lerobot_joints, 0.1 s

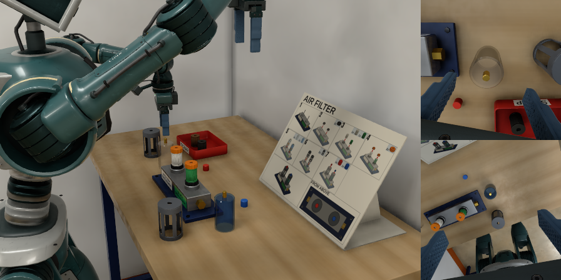R joints 124 5 -86 52 -66 115 -126, 479 -27 477, 0 0 -100, 0 -100 0, 110. L joints 73 90 -79 120 -93 85 28, 338 404 140, 0 0 -100, 5 100 0, 82. Torso joints 454. Base. Camera 156 -1096 674, 20 91 -36, 98 -22 -1
{"right_j1.pos": 123.5, "right_j2.pos": 4.7, "right_j3.pos": -85.8, "right_j4.pos": 52.4, "right_j5.pos": -65.9, "right_j6.pos": 114.9, "right_j7.pos": -125.6, "right_grip.pos": 100, "left_j1.pos": 72.7, "left_j2.pos": 89.8, "left_j3.pos": -78.9, "left_j4.pos": 120.2, "left_j5.pos": -92.9, "left_j6.pos": 84.7, "left_j7.pos": 27.9, "left_grip.pos": 74, "t1.pos": 453.7, "forward.pos": 0.0, "left.pos": 0.0, "turn_left.pos": 0.0}

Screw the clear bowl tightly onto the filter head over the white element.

{"right_j1.pos": 123.5, "right_j2.pos": 4.6, "right_j3.pos": -85.8, "right_j4.pos": 52.3, "right_j5.pos": -65.9, "right_j6.pos": 114.9, "right_j7.pos": -125.7, "right_grip.pos": 100, "left_j1.pos": 71.4, "left_j2.pos": 89.2, "left_j3.pos": -79.7, "left_j4.pos": 120.2, "left_j5.pos": -94.1, "left_j6.pos": 83.0, "left_j7.pos": 28.2, "left_grip.pos": 61, "t1.pos": 453.7, "forward.pos": -0.1, "left.pos": -0.1, "turn_left.pos": 0.0}
